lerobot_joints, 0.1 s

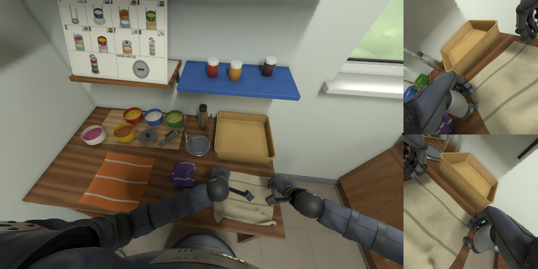R joints 17 63 -65 117 5 -48 70, 391 -258 62, -1 0 -100, 99 13 -1, 22, tips 15 29 124, 21 66 125, 4 65 125, -12 66 121, -28 68 109. L joints 12 9 -61 101 -14 -78 55, 394 -44 61, -2 1 -100, -99 15 2, 19, tips 15 -30 124, 21 -64 125, 4 -65 125, -13 -65 121, -28 -67 109. Torso joints 846. Base. Head 8 52. Camera 124 10 751, 61 9 -79, 14 -99 0
{"right_j1.pos": 17.0, "right_j2.pos": 63.5, "right_j3.pos": -65.5, "right_j4.pos": 117.0, "right_j5.pos": 4.9, "right_j6.pos": -47.5, "right_j7.pos": 70.1, "right_grip.pos": 23, "right_thumb_x.pos": 15.3, "right_thumb_y.pos": 28.6, "right_thumb_z.pos": 124.1, "right_index_x.pos": 21.0, "right_index_y.pos": 65.5, "right_index_z.pos": 125.4, "right_middle_x.pos": 3.9, "right_middle_y.pos": 65.5, "right_middle_z.pos": 125.1, "right_ring_x.pos": -12.1, "right_ring_y.pos": 66.0, "right_ring_z.pos": 121.4, "right_little_x.pos": -28.0, "right_little_y.pos": 67.8, "right_little_z.pos": 109.3, "left_j1.pos": 12.4, "left_j2.pos": 8.6, "left_j3.pos": -61.0, "left_j4.pos": 100.9, "left_j5.pos": -14.1, "left_j6.pos": -78.1, "left_j7.pos": 54.7, "left_grip.pos": 20, "left_thumb_x.pos": 15.2, "left_thumb_y.pos": -30.3, "left_thumb_z.pos": 123.8, "left_index_x.pos": 20.9, "left_index_y.pos": -64.2, "left_index_z.pos": 125.0, "left_middle_x.pos": 4.2, "left_middle_y.pos": -64.6, "left_middle_z.pos": 125.1, "left_ring_x.pos": -12.6, "left_ring_y.pos": -65.1, "left_ring_z.pos": 121.3, "left_little_x.pos": -28.0, "left_little_y.pos": -66.9, "left_little_z.pos": 109.4, "t1.pos": 846.4, "forward.pos": 0.0, "left.pos": 0.0, "turn_left.pos": 0.0, "pan.pos": 8.0, "tilt.pos": 52.0}

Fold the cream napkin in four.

{"right_j1.pos": 18.9, "right_j2.pos": 61.5, "right_j3.pos": -65.6, "right_j4.pos": 114.2, "right_j5.pos": 7.2, "right_j6.pos": -47.3, "right_j7.pos": 68.1, "right_grip.pos": 30, "right_thumb_x.pos": 15.3, "right_thumb_y.pos": 24.3, "right_thumb_z.pos": 123.9, "right_index_x.pos": 21.0, "right_index_y.pos": 68.8, "right_index_z.pos": 125.1, "right_middle_x.pos": 3.9, "right_middle_y.pos": 68.9, "right_middle_z.pos": 125.0, "right_ring_x.pos": -12.1, "right_ring_y.pos": 69.4, "right_ring_z.pos": 121.4, "right_little_x.pos": -28.0, "right_little_y.pos": 71.2, "right_little_z.pos": 109.3, "left_j1.pos": 13.7, "left_j2.pos": 8.4, "left_j3.pos": -59.9, "left_j4.pos": 98.5, "left_j5.pos": -12.9, "left_j6.pos": -76.0, "left_j7.pos": 54.2, "left_grip.pos": 29, "left_thumb_x.pos": 15.2, "left_thumb_y.pos": -24.8, "left_thumb_z.pos": 123.8, "left_index_x.pos": 20.9, "left_index_y.pos": -68.8, "left_index_z.pos": 125.0, "left_middle_x.pos": 4.2, "left_middle_y.pos": -68.7, "left_middle_z.pos": 125.1, "left_ring_x.pos": -12.6, "left_ring_y.pos": -69.1, "left_ring_z.pos": 121.3, "left_little_x.pos": -27.5, "left_little_y.pos": -71.4, "left_little_z.pos": 109.4, "t1.pos": 846.4, "forward.pos": 0.0, "left.pos": 0.0, "turn_left.pos": 0.0, "pan.pos": 8.2, "tilt.pos": 52.0}
